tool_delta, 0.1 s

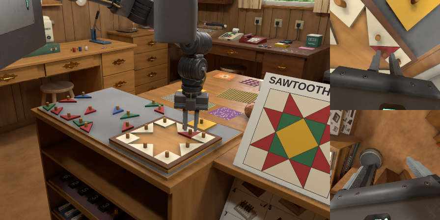R 4 16 223, 0 100 0, 3 0 -100, 110. L 90 458 990, 0 100 0, 99 0 -16, 23. Base. Camera 1318, 0 37 93, 100 0 0

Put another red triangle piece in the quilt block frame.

R500500500 L520487479500500500500 B500500500
